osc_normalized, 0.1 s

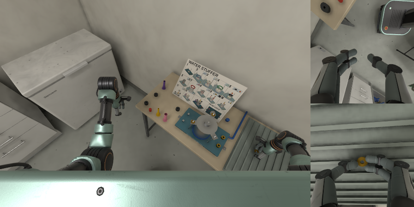R 294 -647 812, -2 2 -100, 76 -65 -3, 14, tips 0 -18 129, 12 15 130, -12 13 130. L 498 209 992, 0 0 -100, -100 1 0, 24, tips 0 21 145, 12 -20 146, -12 -20 147. Base. Head 0 57. Camera 123 -2 1654, 54 0 -84, 0 -100 0

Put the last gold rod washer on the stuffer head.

[0.000, 0.003, 0.005, 0.000, 0.000, 0.000, 1.00, 0.000, 0.000, 0.000, 0.000, -0.007, -0.001, 0.000, -0.007, -0.003, 0.000, 0.000, 0.000, 0.000, 0.000, 0.000, 0.61, 0.000, 0.000, 0.000, 0.000, 0.000, 0.000, 0.000, 0.000, 0.000, 0.000, 0.000, 0.000, 0.000, 0.000]
